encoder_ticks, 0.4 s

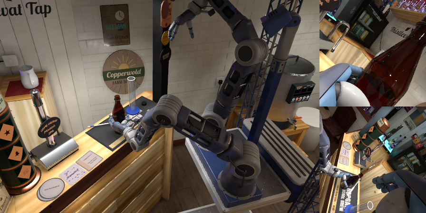R joints 41 -20 -25 82 25 99 -58, 322 -332 525, 0 0 -100, 100 0 0, 81, tips 13 -10 103, 18 89 104, 3 90 105, -11 90 102. L joints -30 56 13 103 150 65 -89, 628 -373 96, -21 -98 0, -98 21 0, 75, tips 13 2 104, 18 -89 104, 3 -81 105, -10 -82 102. Torso joints 721. Camera 720 682 949, -23 -77 -60, -96 27 2
2513,1823,1761,2980,2336,3172,1386,81,13,-10,103,18,89,104,3,90,105,-11,90,102,1710,2686,2200,3218,3754,2793,1035,75,13,2,104,18,-89,104,3,-81,105,-10,-82,102,721

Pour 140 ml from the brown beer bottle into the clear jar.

2513,1823,1761,2980,2336,3172,1386,81,13,-10,103,18,89,104,3,90,105,-11,90,102,1710,2686,2200,3218,3754,2793,1035,64,13,-5,104,18,-89,104,4,-74,105,-10,-74,102,721
